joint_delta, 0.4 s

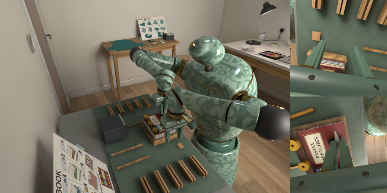R joints 134 18 -94 120 144 -105 43, 411 -40 106, 0 -8 -100, -100 -1 0, 7. L joints 151 42 -114 121 146 -95 8, 473 169 130, 0 -1 -100, 100 -1 0, 50. Torso joints 112. Base. Camera 799 627 699, -33 -77 -54, -91 41 -2

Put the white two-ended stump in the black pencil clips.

R495499499501493504501493 B500500500
